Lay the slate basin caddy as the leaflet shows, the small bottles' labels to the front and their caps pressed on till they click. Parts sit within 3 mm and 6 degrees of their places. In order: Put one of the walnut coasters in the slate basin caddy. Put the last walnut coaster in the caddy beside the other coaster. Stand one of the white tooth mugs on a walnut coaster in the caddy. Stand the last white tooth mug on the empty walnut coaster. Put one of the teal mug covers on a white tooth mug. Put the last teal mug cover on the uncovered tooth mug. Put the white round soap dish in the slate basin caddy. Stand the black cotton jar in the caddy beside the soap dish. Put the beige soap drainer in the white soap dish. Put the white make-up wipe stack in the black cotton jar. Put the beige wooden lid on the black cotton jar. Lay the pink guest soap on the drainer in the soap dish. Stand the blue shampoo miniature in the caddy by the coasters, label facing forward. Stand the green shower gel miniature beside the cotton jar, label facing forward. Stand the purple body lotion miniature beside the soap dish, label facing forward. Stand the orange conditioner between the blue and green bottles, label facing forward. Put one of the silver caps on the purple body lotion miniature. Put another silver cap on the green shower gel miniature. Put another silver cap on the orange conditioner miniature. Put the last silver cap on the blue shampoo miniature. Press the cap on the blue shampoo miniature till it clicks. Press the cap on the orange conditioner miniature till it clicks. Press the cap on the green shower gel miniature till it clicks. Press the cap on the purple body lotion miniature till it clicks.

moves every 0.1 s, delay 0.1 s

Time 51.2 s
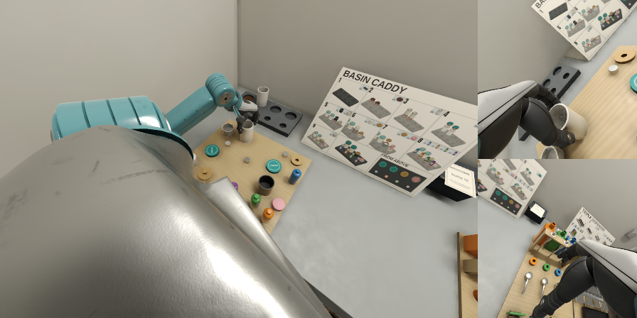C556 R634586209500600500583500556096t515488623i521606624m504606625e586574139 L509614366500600500428500431059t515491625i521415626m504417625e431591320

L500500500t500496500i500504500m500505500
Lt500496500i500504500m500505500
Lt500496500i500505500m500505500
Lt500501500i500505500m500500499
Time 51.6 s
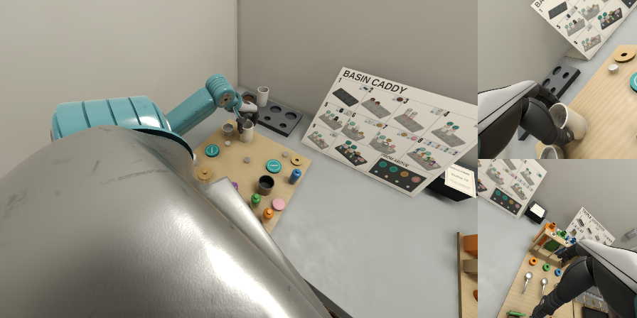C556 R634586209500600500583500556096t515488623i521606624m504606625e586574139 L509615366500600500428500431051t515487625i521420626m504422626e431592319

Li500505500
Lt500495499i500503499m500502499
Lt501485498i500507498m500506499
Lt501477497i499511498m500508499
Lt501478496i499513498
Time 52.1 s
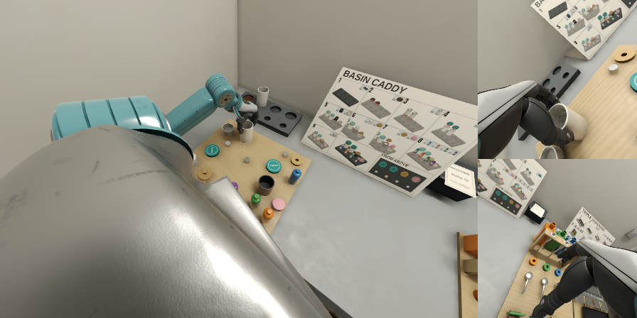C556 R634586209500600500583500556096t515488623i521606624m504606625e586574139 L509615366500600500428500431048t515487624i521423625m504423625e431592319

Lt501478496i499514498m500509499
Lm500509498
hold
hold
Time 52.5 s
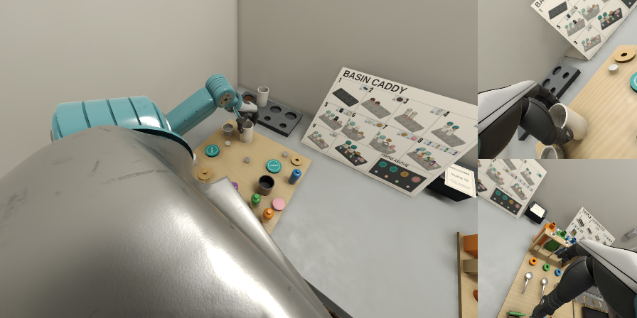C556 R634586209500600500583500556096t515488623i521606624m504606625e586574139 L509615366500600500428500431047t515485624i521424625m504423625e431592319

L500491500
L500480503500499500500
L501470513500496500500
L502466525500493500500
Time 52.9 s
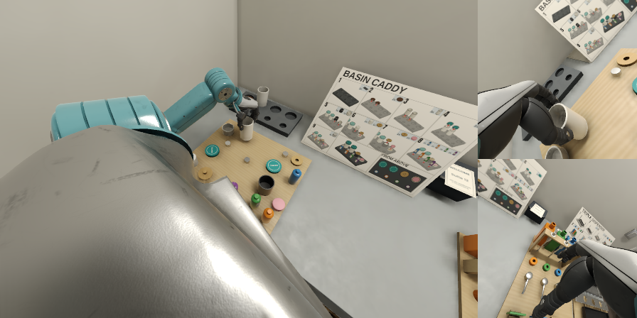C556 R634586209500600500583500556096t515488623i521606624m504606625e586574139 L509610367500600500428500430047t515485624i521424625m504423625e431590321

L502465537500492500500
L503468543500491500500
L503473547500490500500
L504477550500490500500e523480526
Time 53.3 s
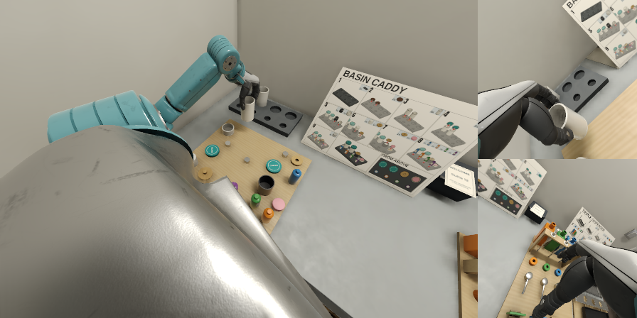C556 R634586209500600500583500556096t515488623i521606624m504606625e586574139 L510596383500600500438500422046t515485624i521424625m504423625e437583333

L504484553500489500500
L504491554501488500500
L503501554501488500500
L504509554501489500500
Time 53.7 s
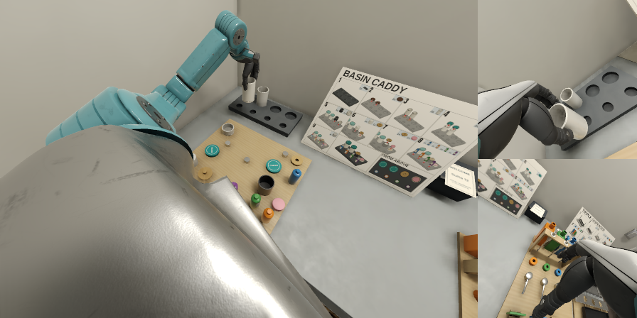C556 R634586209500600500583500556096t515488623i521606624m504606625e586574139 L512590403500600499450499414046t515485624i521424625m504423625e447574343

L505518553501490500500
L505523550501491500500
L504528545501490500500
L503530538502490500500
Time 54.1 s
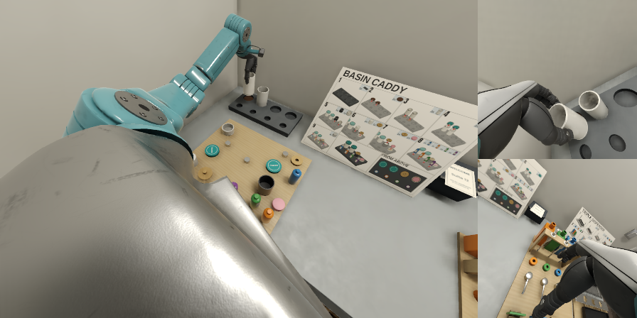C556 R634585209500600500583500556096t515488623i521606624m504606625e586574139 L513597427500600498465498406046t515485624i521424625m504423625e462569348

L503528524
L503523510
L501513502501500501500
L501506500
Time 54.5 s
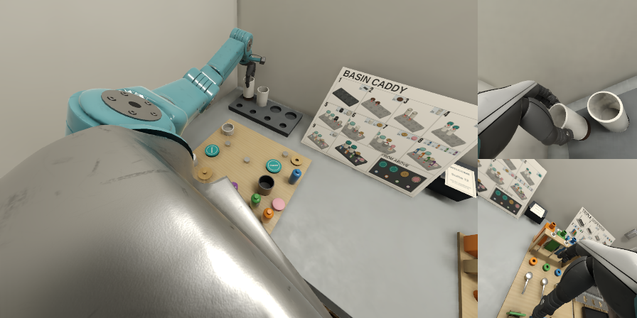C556 R634585209500600500583500556096t515488623i521606624m504606625e586574139 L514607436500600499472499404046t515485624i521424625m504423625e472566350

L501501500
hold
hold
L501502500502500500500
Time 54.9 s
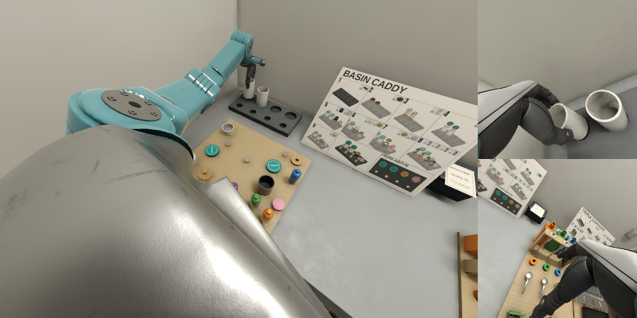C556 R634585209500600500583500556096t515488623i521606624m504606625e586574139 L514608436500600500472499404046t515485624i521424625m504423625e473566349

L502504500502500501500
L502505500
L501504500501500501500
L500505500
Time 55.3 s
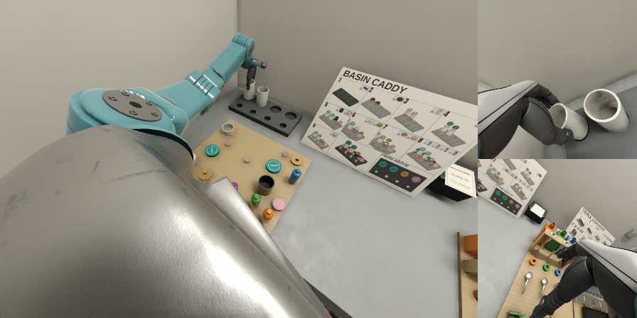C556 R634585209500600500583500556096t515488623i521606624m504606625e586574139 L515610436499600501472501404046t515485624i521424625m504423625e473567349

L500505500
L500505500
L500505500
L500505500
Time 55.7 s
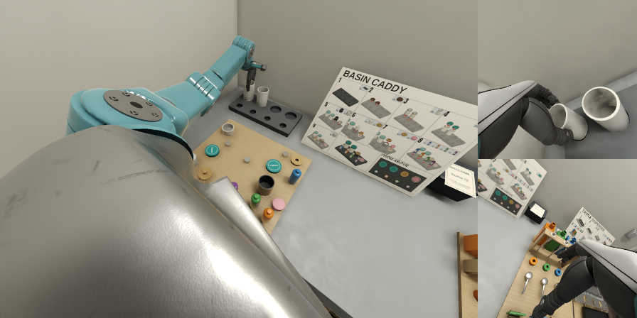C556 R634586209500600500583500556096t515488623i521606624m504606625e586574139 L514612436498600502472502404047t515486624i521424625m504424625e473568349

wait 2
Lt501483497i500510498m501507498
Lt500494500i500503500m500502500
Lt500501500i500499500m500499500
L500499500t500501500i500499500
Lt500501500i500498500m500498500
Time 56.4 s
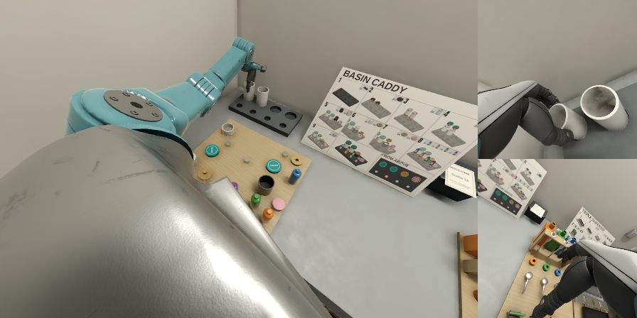C556 R634585209500600500583500556096t515488623i521606624m504606625e586574139 L514613436498600502472502404050t515487624i521423626m504422625e473568348

Lt500502500i500498500m500498500
Lt500505500i500493500m500493500
Lt500505500i500493500m500493500
Lt500503500
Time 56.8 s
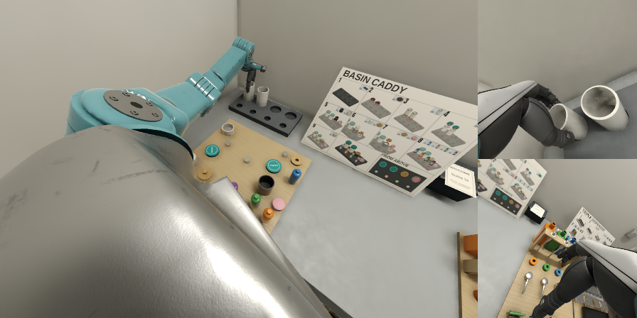C556 R634585209500600500583500556096t515488623i521606624m504606625e586574139 L514613436498600502472502404055t515489624i521420626m504420625e473568349

hold
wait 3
L500499500
L500497500
L500490500
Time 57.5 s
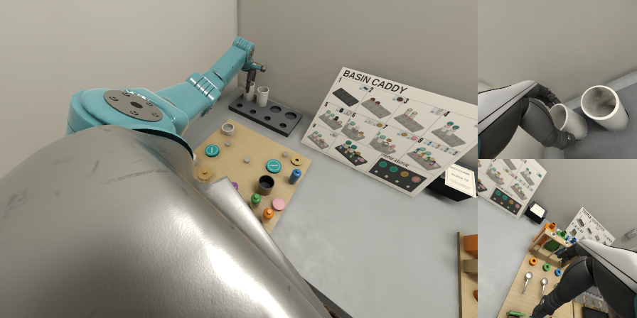C556 R634585209500600500583500556096t515488623i521606624m504606625e586574139 L514613436498600502472502404063t515492624i521415626m504414625e473568349

L500483499t500502500i500497500m500497500
L499477496500503500500t500504500i500495500m500495500
L496476492499507500500
L491482482499512500500
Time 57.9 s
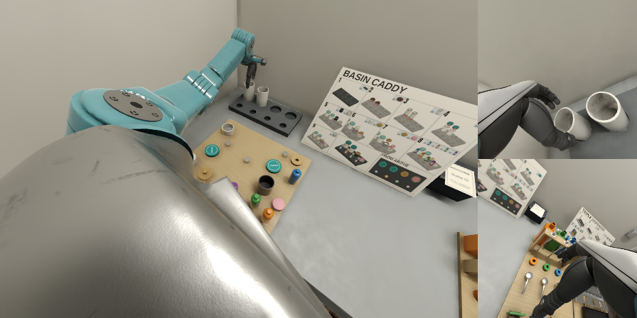C556 R634586209500600500583500556096t515488623i521606624m504606625e586574139 L514605435498600502469502405068t515495624i521411626m504411625e471567349

L486490471499516500500
L481495461499518500500
L478497454499517500500
L479499453499517500500
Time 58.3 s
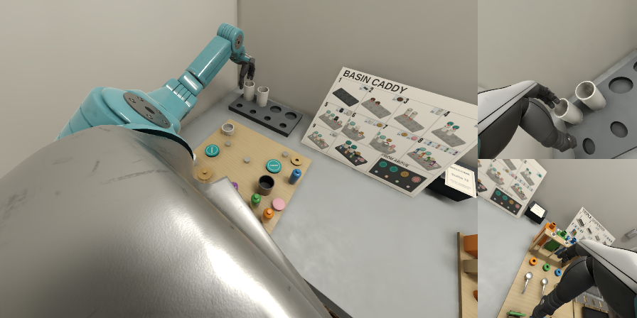C556 R634585209500600500583500556096t515488623i521606624m504606625e586574139 L508600422499600502449501414071t515496624i521410626m504410625e456571347

L480501455499518500500
L481502458499518500500
L481504458498519500500
L480506458498519500500
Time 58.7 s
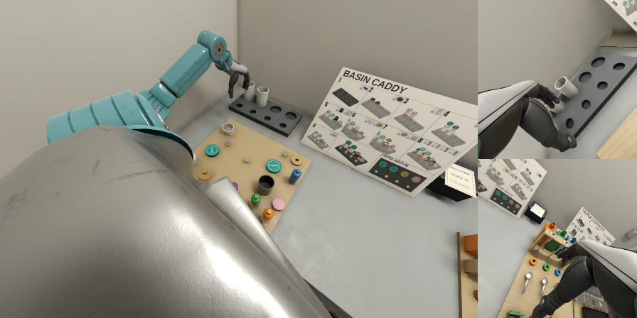C556 R634585209500600500583500556096t515488623i521606624m504606625e586574139 L500601403499600503428501430071t515496624i521410626m504410625e436575339

L480507459498519500500
L480508459499519500500
L481510459499519500500
L480512458498519500500
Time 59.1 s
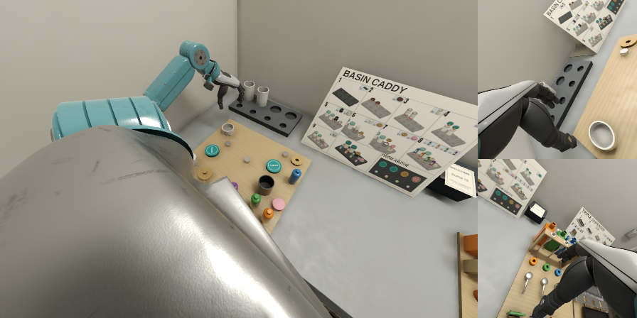C556 R634586209500600500583500556096t515488623i521606624m504606625e586574139 L491603386500600502412501453071t515496624i521410626m504410625e426580328

L480513458498519500500
L480515457499518500500
L480517456499517500500
L480519457499517500500
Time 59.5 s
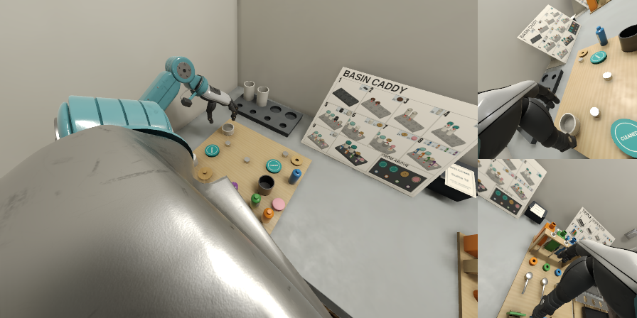C556 R634585209500600500583500556096t515488623i521606624m504606625e586574139 L483609368500600501402500478071t515496624i521410626m504410625e419585315

L480521459499517501500
L484521466498518501500
L488520475498518500500
L493520485499511500500
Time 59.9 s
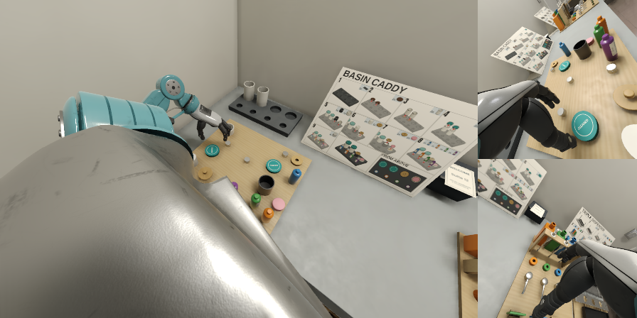C556 R634585209500600500583500556096t515488623i521606624m504606625e586574139 L476617352500600500400500504071t515496624i521410626m504410625e414588301

L496518493500504500500
L499511497
hold
hold
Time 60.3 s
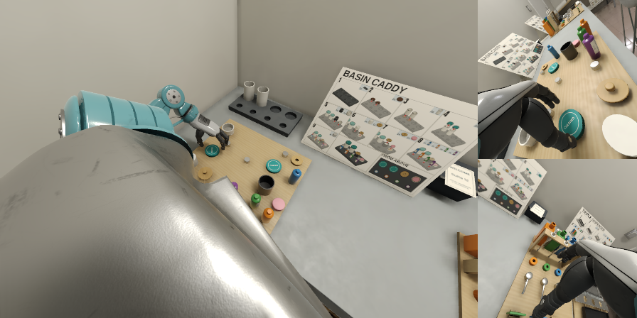C556 R634585209500600500583500556096t515488623i521606624m504606625e586574139 L474623349500600500401500511071t515496624i521410626m504410625e413589297

hold
L497505500
L495510499
L496513499
L498513499t500497500i500502500m500503500
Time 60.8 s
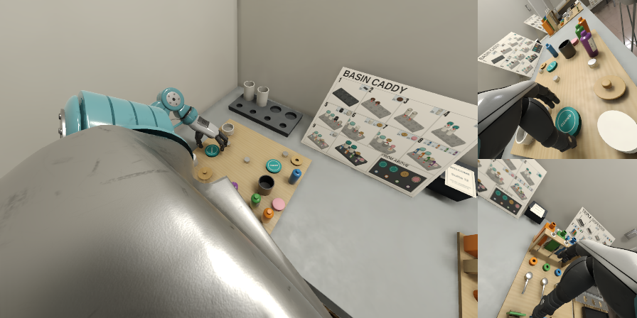C556 R634585209500600500583500556096t515488623i521606624m504606625e586574139 L473625349500600500401500511071t515496624i521410626m504410625e413589296

L500511500t500495500i500504500m500505500
L500507500
Lt500495500i500504500m500505500
Lt500496500i500504500m500505500
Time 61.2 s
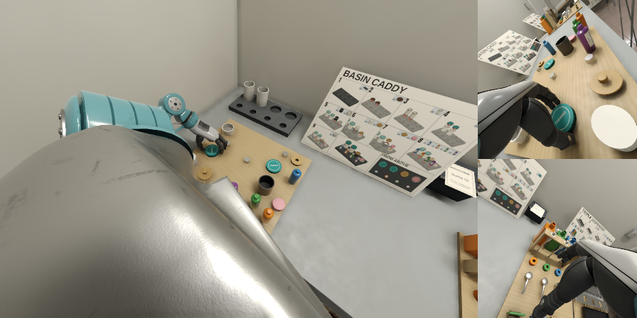C556 R634585209500600500583500556096t515488623i521606624m504606625e586574139 L473630348500600500401500511063t515492624i521413626m504414625e413590295

Lt500496500i500504500m500505500
Lt500496500i500504500m500505500
Lt500496500i500505500m500505500
Lt500501500i500505500m501500500
Lt500498500i500501500m500501500
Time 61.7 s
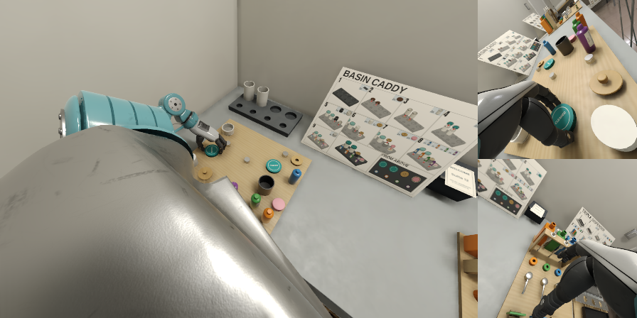C556 R634585209500600500583500556096t515488623i521606624m504606625e586574139 L473630348500600500401500511055t515489624i521418626m504419625e413590294

Lt500494500i500501500
hold
Li500502500m500502500
L500499500i500503499m500503499
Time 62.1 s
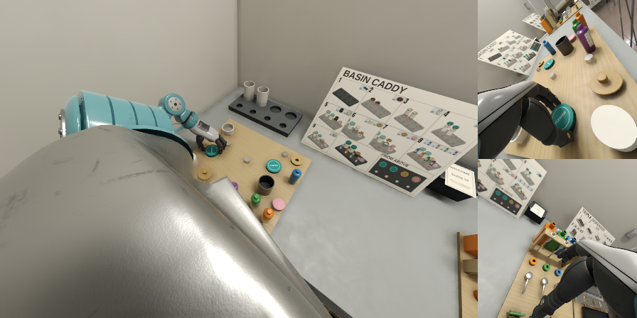C556 R634585209500600500583500556096t515488623i521606624m504606625e586574139 L473630348500600500401500511054t515488625i521418626m504419626e413590294

L500491500
L501482502500499500500t500495499e500499505
L507475509500494500500
L514472518500489500500
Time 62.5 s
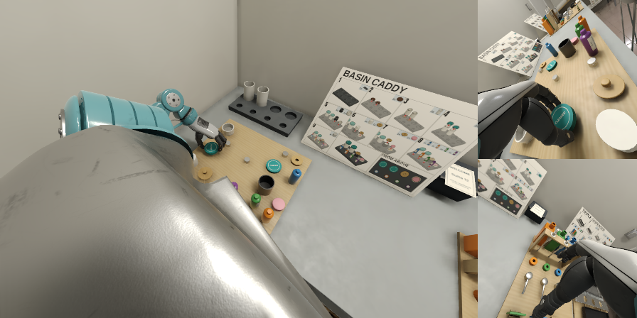C556 R634585209500600500583500556096t515488623i521606624m504606625e586574139 L473625349500600500400500509053t515488624i521419625m504420625e413589295

L521472528500486500500
L527474535500486500500
L530476539500486500500
L530478540500487500500
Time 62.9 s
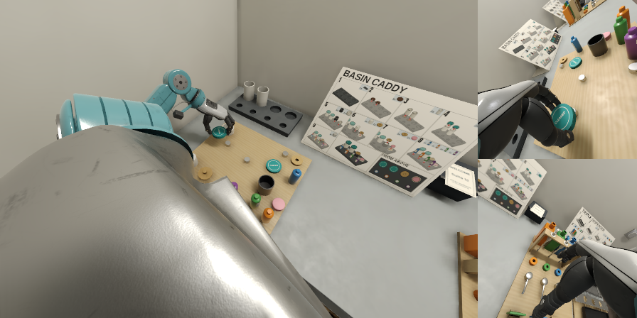C556 R634585209500600500583500556096t515488623i521606624m504606625e586574139 L483613362500600500401500490053t515488624i521419625m504420625e417588307

L530480540500486500500
L530482540500484500500
L531485541501483499500
L532487541501484499500
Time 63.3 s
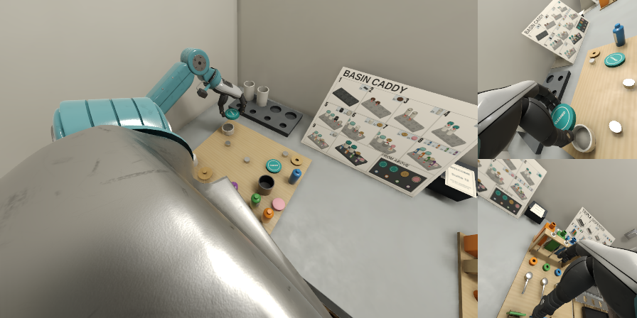C556 R634585209500600500583500556096t515488623i521606624m504606625e586574139 L494606376499600499404499471053t515488624i521419625m504420625e425582325

L533490541501484499500e529485530
L533492542501483500500e533487528
L533495543501483500500
L533497543501483499500
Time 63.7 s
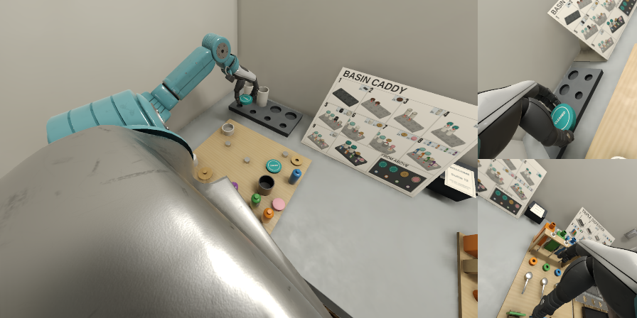C556 R634586209500600500583499556096t515488623i521606624m504606625e586574139 L508601394500600499414499449053t515488624i521419625m504420625e437576338

L534499543501485499500
L534502542501488499500
L533504540501487500500
L530507535501486500500
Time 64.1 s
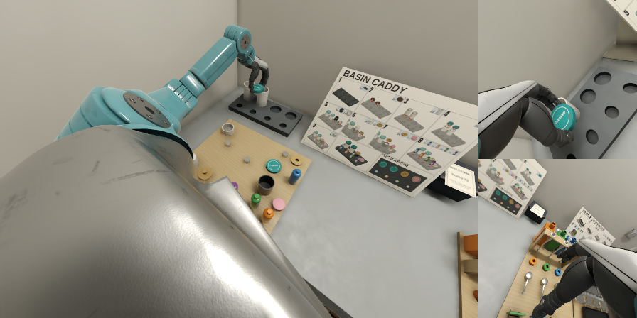C556 R634585209500600500583500556096t515488623i521606624m504606625e586574139 L523600415500600499429500429053t515488624i521419625m504420625e456572347

L521509523501489500500
L512510512501493500500
L505507504501496500500
L503504500
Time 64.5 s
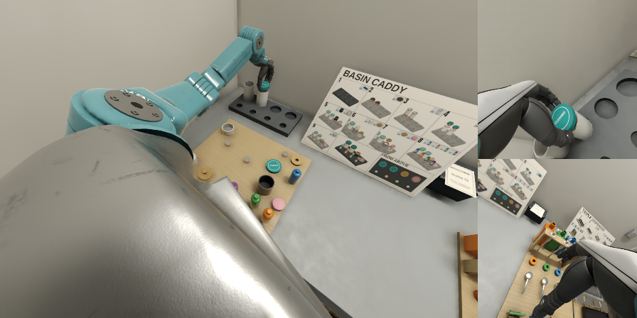C556 R634585209500600500583500556096t515488623i521606624m504606625e586574139 L530603424500600499440500420053t515488624i521419625m504420625e472568349

hold
hold
hold
L500502500
L500504500
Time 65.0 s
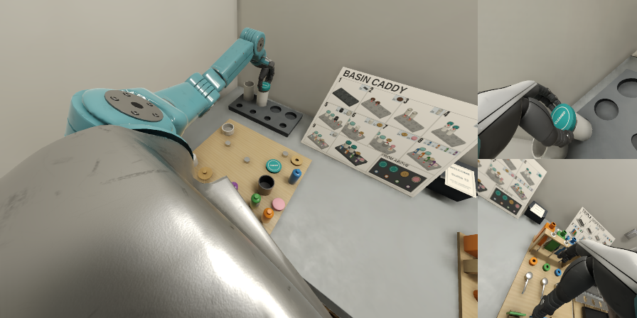C556 R634585209500600500583500556096t515488623i521606624m504606625e586574139 L530604424500600500441500419053t515488624i521419625m504420625e472569348

L500505500
L500504500
L500504500
L500505500
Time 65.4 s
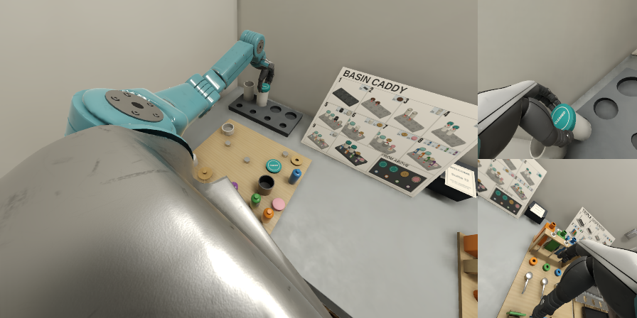C556 R634585209500600500583500556096t515488623i521606624m504606625e586574139 L530606424500600500441500419053t515488624i521419625m504420625e472569348

L500505500
L500504500
L500504500
L500505500
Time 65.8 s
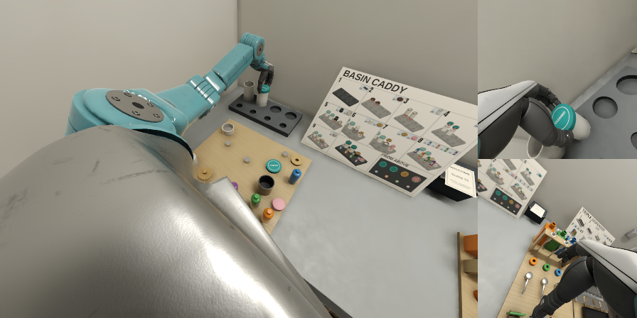C556 R634585209500600500583500556096t515488623i521606624m504606625e586574139 L530608424500600500441500419053t515488624i521419625m504420625e473570348

hold
hold
hold
Lt500497500i499501500m500501500
Lt500501500i500501500m500501500
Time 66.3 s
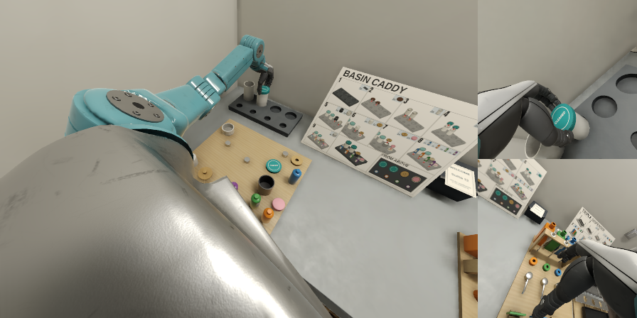C556 R634585209500600500583500556096t515488623i521606624m504606625e586574139 L530609424500600500441500419053t515488624i521419625m504420625e473570348

Li500499500m500499500
Lt500502500i500498500m500498500
Lt500502500i500497500m500497500
Lt500503500i500497500m500497500
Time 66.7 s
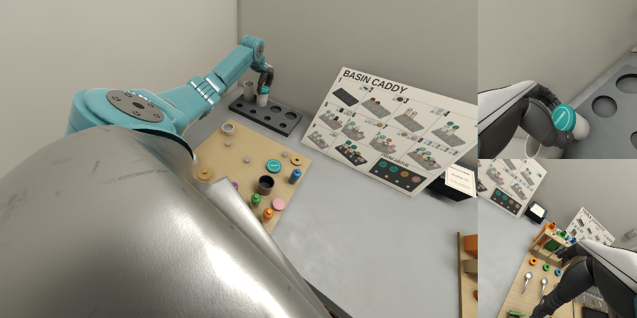C556 R634585209500600500583500556096t515488623i521606624m504606625e586574139 L530609424500600500441500419056t515490624i521418625m504419625e473570348

Lt500506500i500494500m500493500
Lt500505500
hold
hold
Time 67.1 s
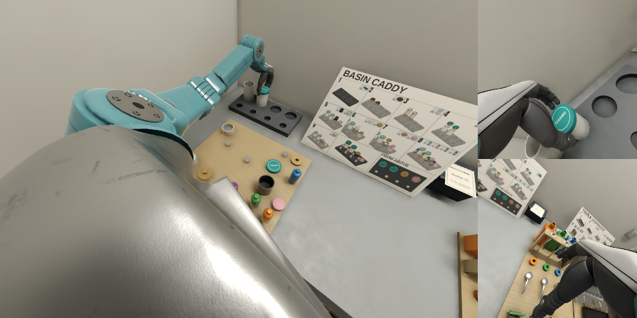C556 R634585209500600500583500556096t515488623i521606624m504606625e586574139 L530609424500600500441500419066t514494624i521412625m504413625e473570348

Lt501500500
hold
L500499500
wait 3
L500494500
